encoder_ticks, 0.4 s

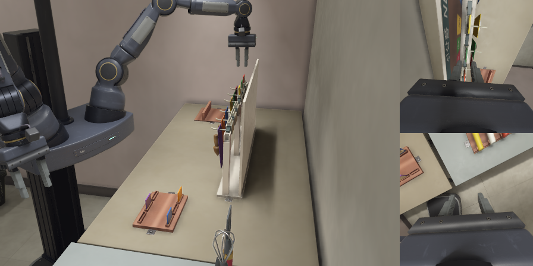R joints 5 8 -24 123 -14 28 -21, 366 -369 222, 25 0 -97, 1 -100 0, 54. L joints 30 27 -12 54 -9 84 -109, 440 586 367, 4 1 -100, -93 -37 -4, 22. Torso joints 567. Base. Camera 1155 -794 717, -51 76 -40, 83 56 0
2108,2137,1772,3450,1888,2361,1812,54,2391,2360,1907,2663,1950,3001,803,22,567,0,0,2048

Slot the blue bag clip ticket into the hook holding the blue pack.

2108,2137,1772,3450,1888,2361,1813,54,2291,2298,1914,2841,1906,2911,923,22,567,0,0,2048
